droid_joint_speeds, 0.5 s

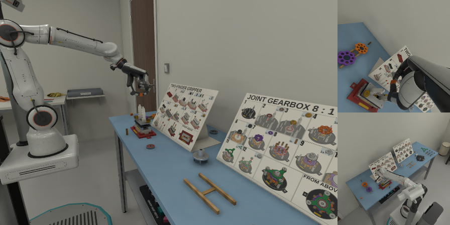R joints -10 -15 118 -47 52 9, 550 -4 205, 3 -33 -94, 100 -2 4, 1, tips 24 51 154, 25 83 156, 9 64 89, -15 61 79, -31 59 72. Torso joints 417. Base. Camera 232 -1001 387, 43 86 -26, 89 -45 -1

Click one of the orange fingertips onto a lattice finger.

[0.06, -0.04, 0.19, -0.04, -0.15, 0.16, 1.00, 0.000, 0.000, 0.000, 0.000, 0.000, 0.000, 0.000, 0.000, 0.000, 0.000, 0.000, 0.000, 0.000, 0.000, 0.000, 0.000, 0.000, 0.000, 0.000]
